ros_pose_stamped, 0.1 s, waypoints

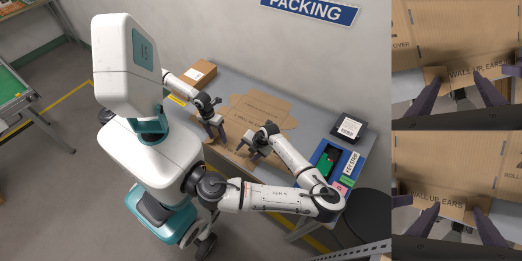R 378 -188 49, 0 30 -95, 2 -95 -30, 75. L 375 -26 47, 1 -30 -95, 2 -95 30, 76. Base. Camera -110 -385 976, 40 43 -81, 62 -78 -10
right_pose: {position: {x: 0.3784, y: -0.1884, z: 0.0488}, orientation: {x: -0.988, y: -0.010, z: 0.000, w: 0.153}}
right_gripper: {position: 0.0752}
left_pose: {position: {x: 0.3747, y: -0.0256, z: 0.0473}, orientation: {x: 0.988, y: 0.011, z: 0.002, w: 0.152}}
left_gripper: {position: 0.0755}
base: {forward: 0.0000, left: 0.0000, turn_left: 0.000}

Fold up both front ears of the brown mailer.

right_pose: {position: {x: 0.3791, y: -0.1810, z: 0.0324}, orientation: {x: -0.988, y: -0.010, z: -0.001, w: 0.157}}
right_gripper: {position: 0.0751}
left_pose: {position: {x: 0.3755, y: -0.0336, z: 0.0306}, orientation: {x: 0.988, y: 0.011, z: 0.002, w: 0.156}}
base: {forward: 0.0000, left: 0.0001, turn_left: 0.000}
